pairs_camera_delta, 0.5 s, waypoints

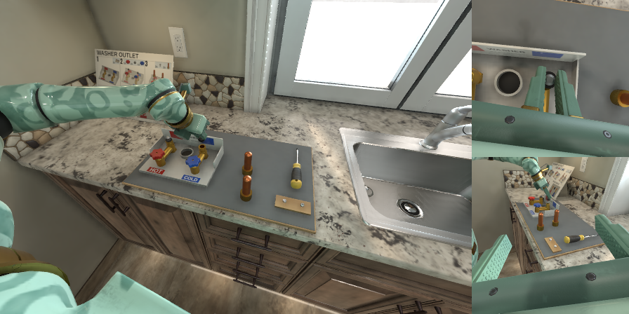R 376 105 188, -77 -39 51, 59 -74 33, 110. L -116 -73 581, 21 25 95, 92 27 -28, 14. Base. Camera 472, 0 -72 -69

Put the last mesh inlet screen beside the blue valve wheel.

R: position x=+1 y=+0 z=+1 | L: position x=-2 y=+11 z=+8 rotation rx=-0.3 ry=-0.1 rz=+0.1 grip=-1
